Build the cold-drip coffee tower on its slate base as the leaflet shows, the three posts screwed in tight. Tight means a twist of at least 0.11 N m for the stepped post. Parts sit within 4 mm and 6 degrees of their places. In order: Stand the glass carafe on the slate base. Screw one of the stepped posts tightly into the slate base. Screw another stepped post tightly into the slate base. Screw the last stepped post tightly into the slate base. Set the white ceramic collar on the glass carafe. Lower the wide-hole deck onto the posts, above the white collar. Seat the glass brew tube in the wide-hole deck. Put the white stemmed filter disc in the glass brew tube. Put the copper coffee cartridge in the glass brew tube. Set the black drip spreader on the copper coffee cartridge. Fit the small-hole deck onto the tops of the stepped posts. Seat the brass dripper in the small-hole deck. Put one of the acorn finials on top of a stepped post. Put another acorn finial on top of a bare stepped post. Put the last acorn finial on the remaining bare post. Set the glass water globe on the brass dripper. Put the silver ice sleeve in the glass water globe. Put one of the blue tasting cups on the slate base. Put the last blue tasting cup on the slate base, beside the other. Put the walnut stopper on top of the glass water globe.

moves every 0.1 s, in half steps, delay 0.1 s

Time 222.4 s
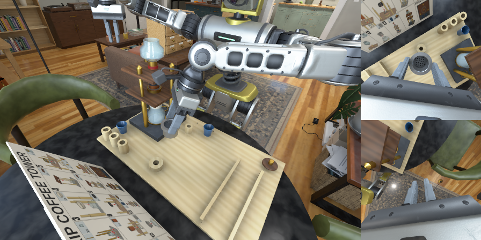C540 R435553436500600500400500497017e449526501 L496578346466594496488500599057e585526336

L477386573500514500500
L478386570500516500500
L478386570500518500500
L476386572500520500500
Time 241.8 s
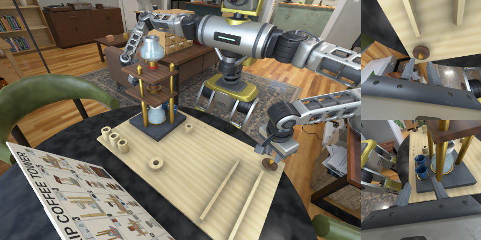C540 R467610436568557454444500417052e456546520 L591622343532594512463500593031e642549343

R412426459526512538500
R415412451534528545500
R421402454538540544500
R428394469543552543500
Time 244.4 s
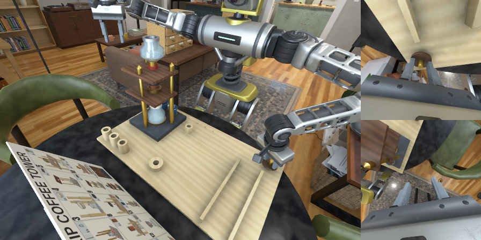C540 R435553436500600501400500497052e447529499 L592631344532594513463499593031e641551343

hold
hold
hold
L500488500500500500494
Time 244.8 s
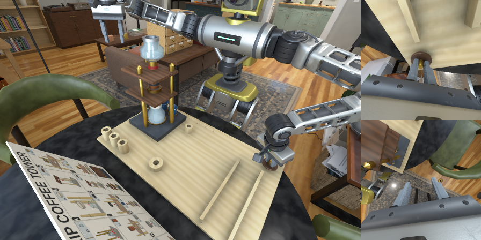C540 R435553436500600501400500497052e447529499 L592630344531594513463500593014e641551343

L498468501
L489438506500496500500e503478500
L473412514500490500500
L451400525500482500500
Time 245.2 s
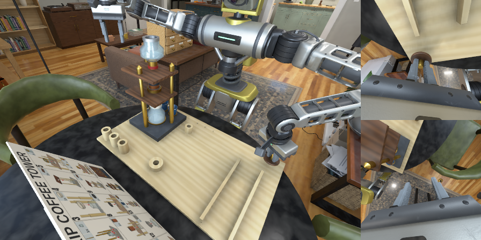C540 R435553436500600501400500497052e447529499 L590618345530594513460500592014e642547343

L428400536502474499500
L415404541502468499500
L406410546502464499500
L404412550502462499500e412466469
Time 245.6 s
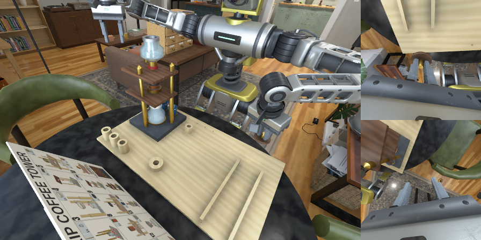C540 R435553436500600501400500497052e447529499 L573598354527594520441500581014e630543337

L404414550500464500500
L403414549500464500500
L404412548501464502500
L409410547501464502500
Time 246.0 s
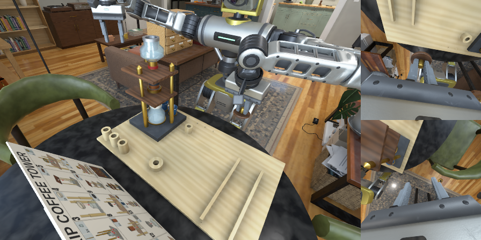C540 R435553436500600501400500497052e447529499 L552579364521594526422500562014e610534333

L410408545500466500500
L410406545500466500500
L412406544501464502500e424436524
L413406546501464502500
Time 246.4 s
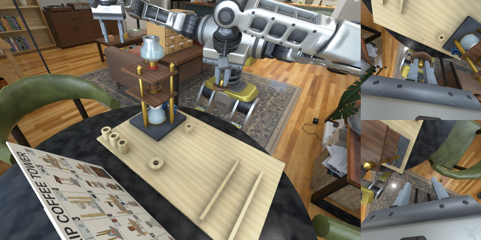C540 R435553436500600501400500497052e447529499 L533559374514594531408500540014e593522335

L413406546500464500500
L410408548500462500500
L406412549501458502500
L403418552501454502500
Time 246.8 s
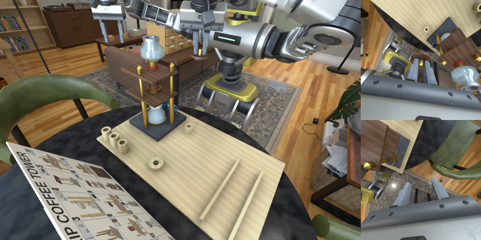C540 R435553436500600501400500497052e447529499 L513539384505594533401501512014e576509345

L398426555500450500500
L393442559500446500500
L391460559498440501500
L398484553500442503500
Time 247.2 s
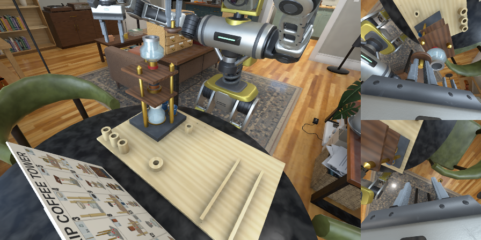C540 R435553436500600501400500497052e447529499 L491526396492594533404501473014e561500362

L415508544500450503500
L443528529500466500500
L472538513500482500500
L491532502
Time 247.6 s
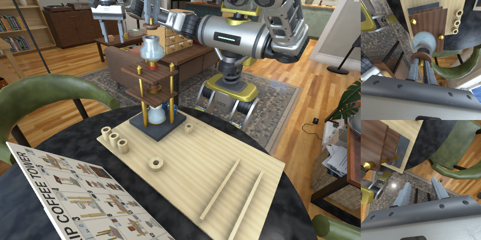C540 R435553436500600501400500497052e447529499 L478530404484594529414501448014e554500370

L499516498
hold
hold
hold
L502504499500500503500
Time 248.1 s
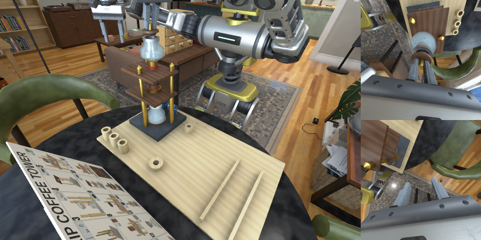C540 R435553436500600501400500497052e447529499 L478532403483594529415501448014e554501369

L500508497
L500512497501500502500
L502514499
L500516500
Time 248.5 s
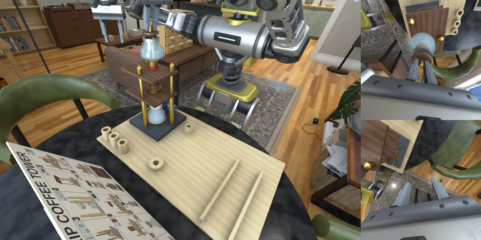C540 R435553436500600501400500497052e447529499 L478534403482594529415500448014e555501367

L500516500
hold
L500504500
L500504500
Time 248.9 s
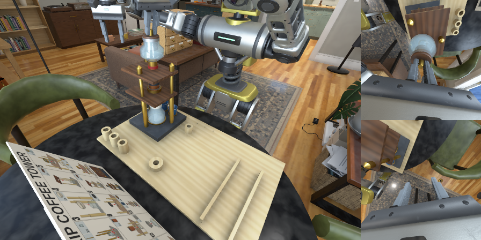C540 R435553436500600501400500497052e447529499 L478536403482594530415500448014e555502366

hold
L500504500500500500514
L500504500500500500511
hold
hold
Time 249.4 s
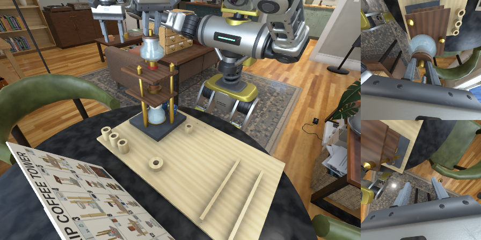C540 R435553436500600501400500497052e447529499 L478536403482594530415500448025e555502366

L500496500
L503480497
L505462493500502500500
L513456487499506498500
L522462477496514498500
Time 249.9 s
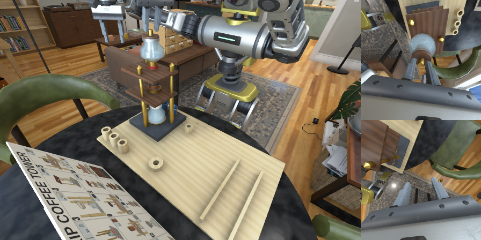C540 R435553436500600501400500497052e447529499 L479531402482594530414500449025e556500368

L547486456495532497500
L570512434491552495500
L586538419488566495500
L593556415485574494500
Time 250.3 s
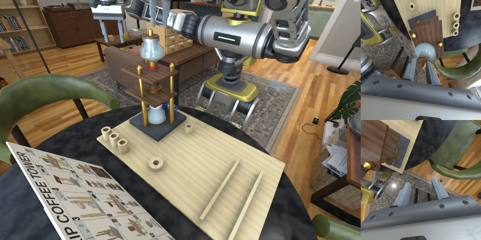C540 R435553436500600501400500497052e447529499 L490530391493596528403500475025e562502359

L596570416485576497500
L595576417484576500500
L592580419485578504500
L589582422487580506500
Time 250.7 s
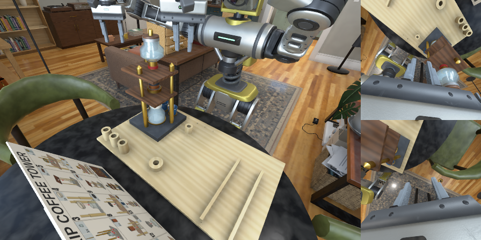C540 R435553436500600501400500497052e447529499 L511545373506598517405501530025e577511344

L589582422488582507500e590550449
L590580423489586509500
L592576427492592509500
L591572428493592511500
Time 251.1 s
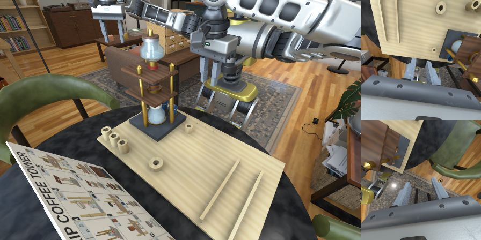C540 R435553436500600501400500497052e447529499 L530563357506600505440500580025e598523335

L586564432496582511500
L578554441498568507500
L560540453498544504500
L539526468500522503500
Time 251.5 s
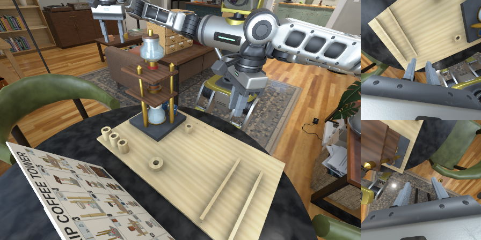C540 R435553436500600501400500497052e447529499 L548576343500600500492500600025e619534334

L519512485
L506504495
hold
L500500500
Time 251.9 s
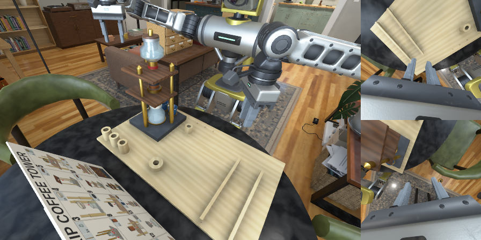C540 R435553436500600501400500497052e447529499 L551578340499600500498500600025e622535335

hold
hold
hold
hold
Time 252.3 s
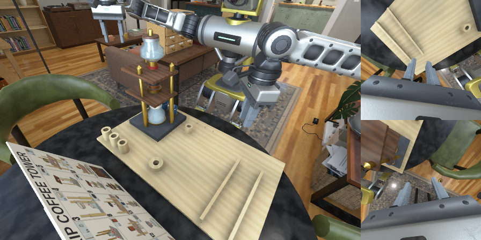C540 R435553436500600501400500497052e447529499 L551578340500600500497500600025e622535335

hold
hold
hold
hold
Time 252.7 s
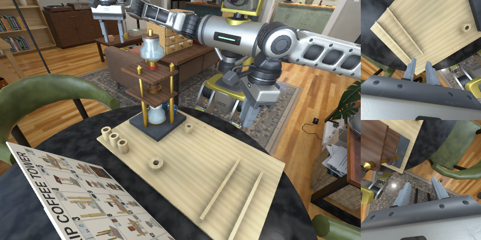C540 R435553436500600501400500497052e447529499 L551578340500600500497500600025e622535335

done
